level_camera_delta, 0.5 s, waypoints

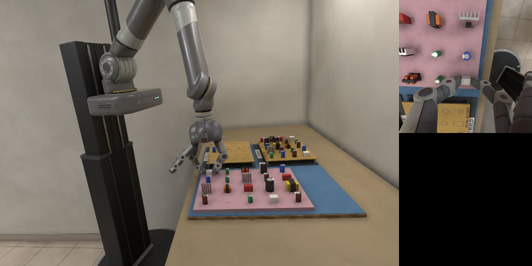R 1 332 750, 0 100 0, -99 0 12, 20, tips 0 -22 176, 30 124 157, 0 21 178, -30 124 157. Base. Camera 381, -3 26 97, 100 10 0

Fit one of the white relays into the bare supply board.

R500502500500500500483t500506499i500492507m500492498r500492507 B500500500
